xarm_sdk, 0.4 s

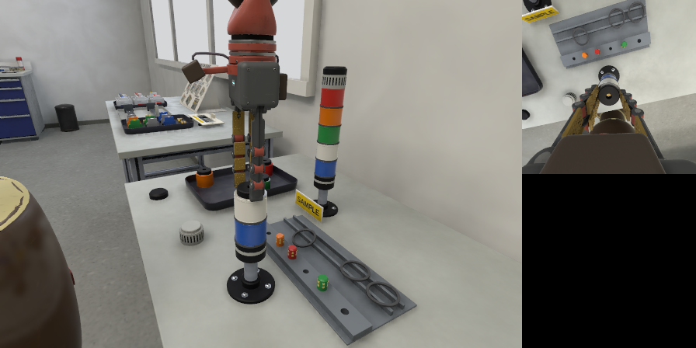R 415 -266 213, -1 1 -100, -56 -83 0, 43. Camera 93 -549 405, 71 58 -39, 64 -77 1
arm.set_servo_cartesian([415.3, -266.3, 213.2, -179.9, 0.6, -34.1])
arm.set_gripper_position(275)

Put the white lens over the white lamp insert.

arm.set_servo_cartesian([415.1, -266.8, 215.4, -179.7, 0.6, -34.2])
arm.set_gripper_position(371)
